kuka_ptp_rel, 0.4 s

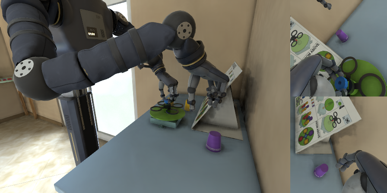R joints 44 22 -38 87 52 -73 -14, 600 -85 184, 0 1 -100, 64 77 1, 60, tips 15 10 124, 24 84 125, 6 84 125, -10 40 66, -21 39 59. L joints 35 46 -70 125 17 -71 58, 419 115 111, 0 1 -100, -95 32 0, 22, tips 15 -29 123, 23 -66 124, 5 -65 124, -10 -40 62, -21 -39 56. Torso joints 802. Base. Camera 634 -495 336, -46 83 -30, 88 47 -4

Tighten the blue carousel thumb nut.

R: PTP_REL {A1 -0.02, A2 0.08, A3 0.03, A4 0.22, A5 0.00, A6 -0.08, A7 0.10}
R: GRIP(60.0)
L: PTP_REL {A1 17.62, A2 6.18, A3 -14.38, A4 -8.07, A5 35.99, A6 25.77, A7 -47.96}
L: GRIP(7.7)
L: SET_thumb({thumb_x -0.6, thumb_y 8.1, thumb_z 3.8})
L: SET_index({index_x 0.3, index_y -2.5, index_z 1.0})
L: SET_middle({middle_x 0.6, middle_y -2.8, middle_z 1.4})
L: SET_ring({ring_x 0.2, ring_y -0.3, ring_z -3.0})
L: SET_little({little_x -0.7, little_y -0.7, little_z -2.9})
